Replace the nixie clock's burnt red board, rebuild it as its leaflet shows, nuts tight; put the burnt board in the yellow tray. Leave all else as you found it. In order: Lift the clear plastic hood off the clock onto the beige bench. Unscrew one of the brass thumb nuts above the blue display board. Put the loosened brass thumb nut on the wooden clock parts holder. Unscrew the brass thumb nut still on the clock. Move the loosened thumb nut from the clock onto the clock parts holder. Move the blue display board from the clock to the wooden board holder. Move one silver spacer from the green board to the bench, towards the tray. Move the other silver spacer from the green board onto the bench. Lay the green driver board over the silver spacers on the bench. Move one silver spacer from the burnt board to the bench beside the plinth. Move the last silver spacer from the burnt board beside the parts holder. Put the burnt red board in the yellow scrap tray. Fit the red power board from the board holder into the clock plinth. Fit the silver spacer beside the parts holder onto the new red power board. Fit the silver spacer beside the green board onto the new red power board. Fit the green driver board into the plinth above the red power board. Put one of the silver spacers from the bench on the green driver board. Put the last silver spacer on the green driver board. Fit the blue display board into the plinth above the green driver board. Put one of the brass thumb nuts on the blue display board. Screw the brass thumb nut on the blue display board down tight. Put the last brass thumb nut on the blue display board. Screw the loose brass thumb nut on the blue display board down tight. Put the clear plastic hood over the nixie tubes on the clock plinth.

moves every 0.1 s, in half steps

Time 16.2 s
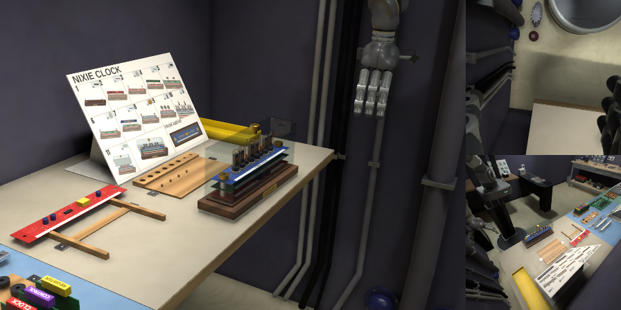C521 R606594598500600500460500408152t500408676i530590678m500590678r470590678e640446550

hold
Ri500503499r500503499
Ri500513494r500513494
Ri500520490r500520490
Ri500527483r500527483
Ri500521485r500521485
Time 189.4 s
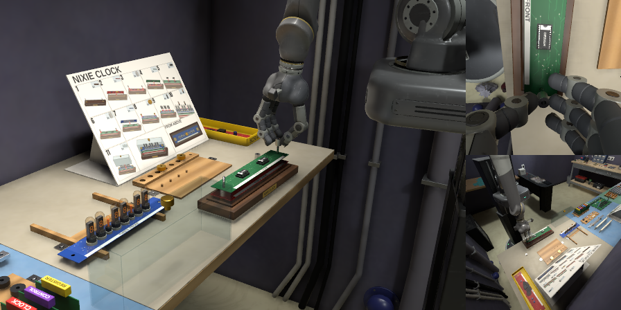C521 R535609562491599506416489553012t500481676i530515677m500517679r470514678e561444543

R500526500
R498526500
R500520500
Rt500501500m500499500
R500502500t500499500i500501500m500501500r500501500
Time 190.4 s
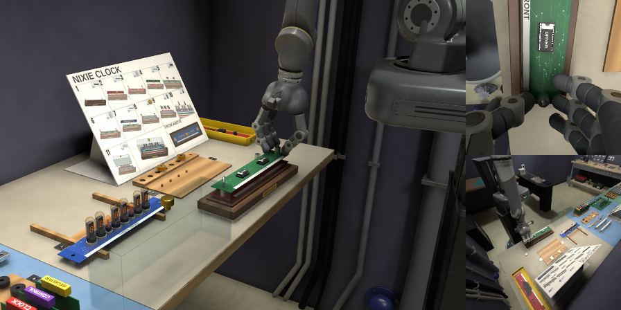C521 R535614562491599506416489553023t500476676i530520677m500522678r470520677e556449546

hold
Ri500501501r500502501
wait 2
R500476500m500499500r500499500
R497456506r500499500
R489468529
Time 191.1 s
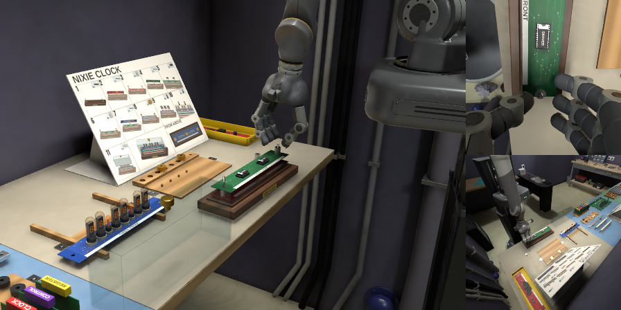C521 R535608563491599506416489553024t500475676i530522678m500522678r470522678e560445544

R478494554
R468526569
R468550569
R470558567
R473556565
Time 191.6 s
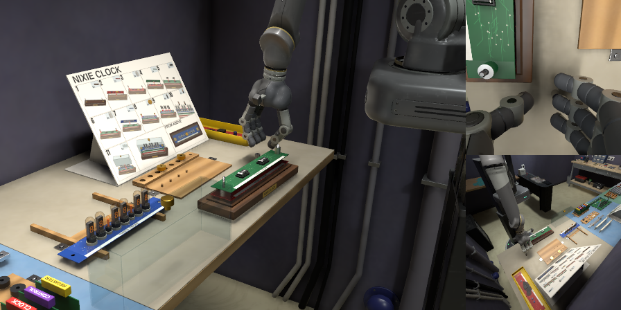C521 R527617580492599505416490553023t500475676i530522678m500522678r470522678e559455557

R478546552
R484532536
R492514517
hold
R500500500
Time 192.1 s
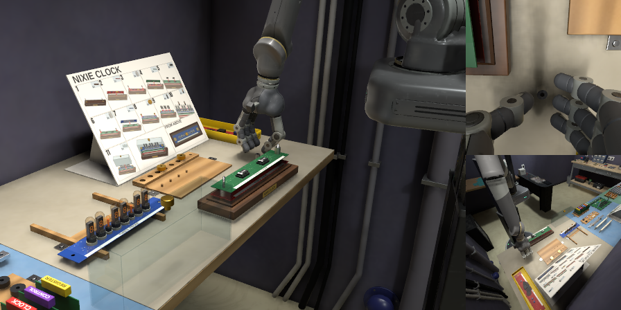C521 R524625588491599506416490553023t500475676i530522678m500522678r470522678e556463564

hold
R500502500
R500512500
R500524500
R500526500
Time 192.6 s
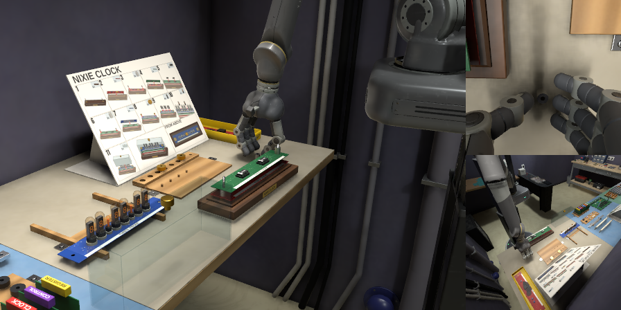C521 R524628588491599506416490553023t500475676i530522678m500522678r470522678e555465565

R500520500
hold
hold
R500502500t500504500i500495500m500496500r500495500
Rt500505500i500494500m500495500r500494500
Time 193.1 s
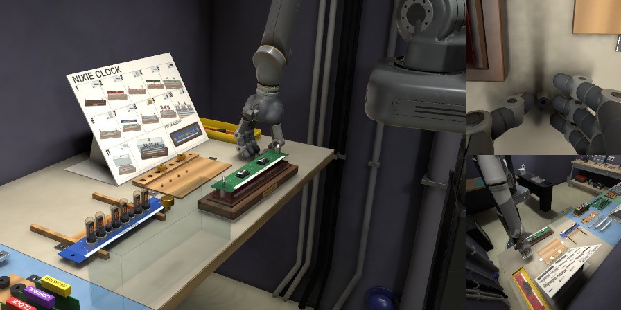C521 R524630588491599506416490553020t500477676i530520678m500520678r470520678e553467566

Ri500494500m500495500r500494500
Rt500505500i500496500m500495500
Rt500501500i500499500m500499500
Rt500503499i500498499m500498499r500498499
hold
Rt500504499i500497499m500497499r500498499
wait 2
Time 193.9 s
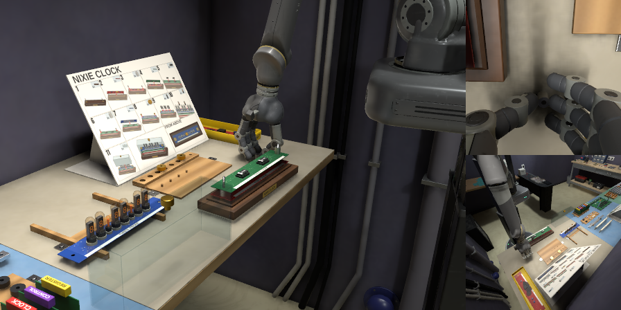C521 R523630588491599506416489553013t500481676i530513677m500517678r470513677e553467566

R500482498r500499500
R499464492
R491454469m500496499
R482454444
R476460423
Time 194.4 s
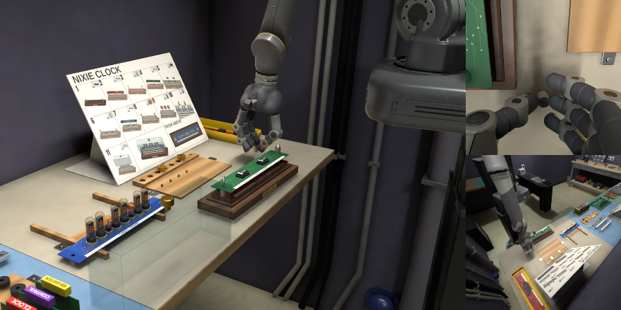C521 R521620579491599506416489553013t500482676i530512677m500518678r470513677e554459559

R476468413
R476472411
R474474411
R474474409
R474474409
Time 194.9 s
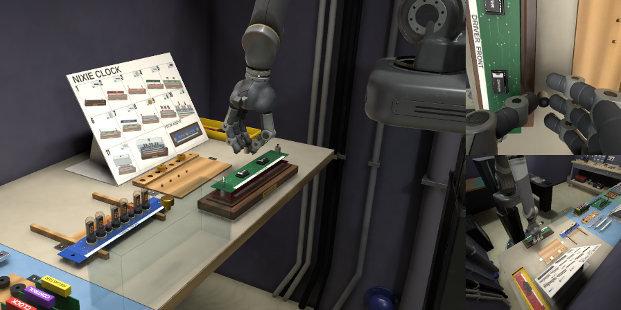C521 R514612554491599506416489553012t500482676i530512677m500517678r470513677e547450538

R474478409
R474482409
R474486407
R472488406
R472488406e495492437
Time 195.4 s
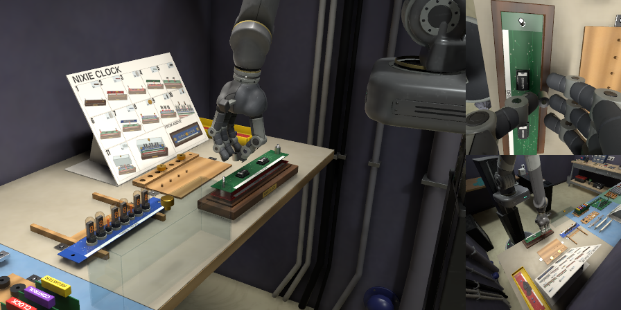C521 R506607528491599506416489553012t500482676i530512677m500517678r470513677e543446516

R474488407e497494439
R476490413e497496437
R479492421
R484500442
R488508464
